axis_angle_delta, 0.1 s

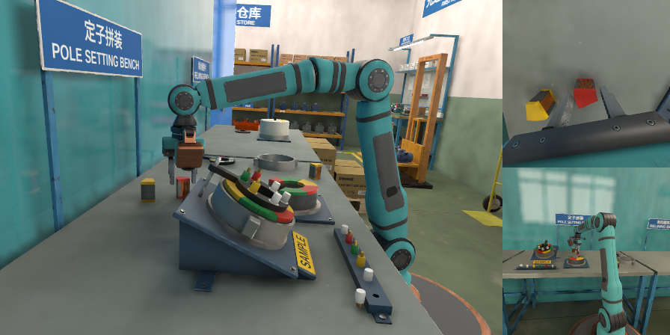R 647 406 53, 0 0 -100, -74 -67 0, 51. Base. Camera 139 1194 321, 35 -91 -23, -93 -37 6

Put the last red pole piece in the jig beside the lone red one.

position: 0.0 0.0 0.0; gripper: 2.6
base: 0.0 0.0 0.0
